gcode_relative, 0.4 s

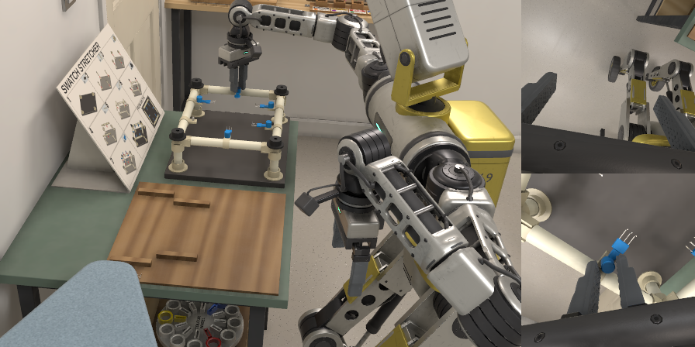R 337 -589 125, 0 0 -100, 78 62 0, 20. L 239 295 223, 0 0 -100, 0 -100 0, 110. Base. Camera 508 1121 920, -12 -84 -53, -99 11 5

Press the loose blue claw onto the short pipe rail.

T1 G91 G1 X-0.7 Y0.8 Z9.3
